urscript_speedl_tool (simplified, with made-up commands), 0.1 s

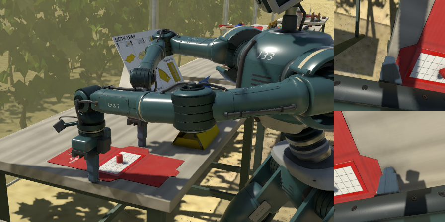R -68 491 1212, 0 100 1, 41 -1 91, 0. L -179 487 963, 0 100 1, 40 -1 92, 0. Base. Camera 503, 1 30 95, 100 -2 0

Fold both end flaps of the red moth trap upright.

right: speedl(in_tool([0.000, 0.000, 0.007, 0.00, 0.00, 0.00]), a=5)
right: rq_move(255)
left: speedl(in_tool([0.001, -0.001, 0.023, 0.00, 0.00, 0.00]), a=5)
left: rq_move(255)
set_base([0.000, 0.000, 0.00])
